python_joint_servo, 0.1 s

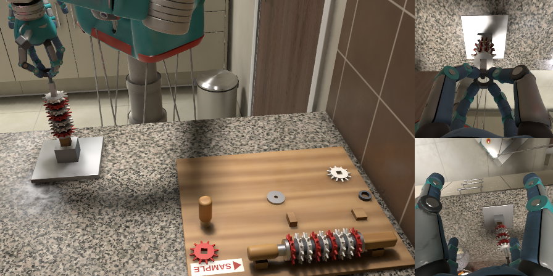R joints 100 13 -52 86 96 -110 5, 350 60 1178, 0 0 -100, 0 100 0, 126, tips 0 -73 123, 72 0 123, 0 72 123, -72 0 123. L joints 84 65 -60 99 -77 103 60, 453 273 1139, -4 -1 -100, 99 9 -4, 21, tips 0 16 121, 17 0 121, 0 -18 122, -17 0 120. Torso joints 500. Base. Camera 801 1115 1568, -57 -57 -59, -70 71 0
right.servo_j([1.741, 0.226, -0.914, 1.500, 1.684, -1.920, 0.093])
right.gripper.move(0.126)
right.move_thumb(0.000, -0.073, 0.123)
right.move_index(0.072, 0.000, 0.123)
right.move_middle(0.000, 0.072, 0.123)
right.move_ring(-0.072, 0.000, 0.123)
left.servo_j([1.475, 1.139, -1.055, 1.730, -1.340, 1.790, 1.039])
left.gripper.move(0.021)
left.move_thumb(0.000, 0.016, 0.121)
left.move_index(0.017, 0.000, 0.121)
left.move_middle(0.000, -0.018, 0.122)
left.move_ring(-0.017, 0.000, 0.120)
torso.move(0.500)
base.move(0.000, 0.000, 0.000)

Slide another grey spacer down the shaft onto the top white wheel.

left.servo_j([1.472, 1.140, -1.058, 1.743, -1.348, 1.785, 1.048])
left.gripper.move(0.006)
left.move_thumb(0.000, 0.009, 0.118)
left.move_index(0.003, 0.003, 0.113)
left.move_middle(0.000, -0.006, 0.116)
left.move_ring(-0.003, 0.003, 0.113)
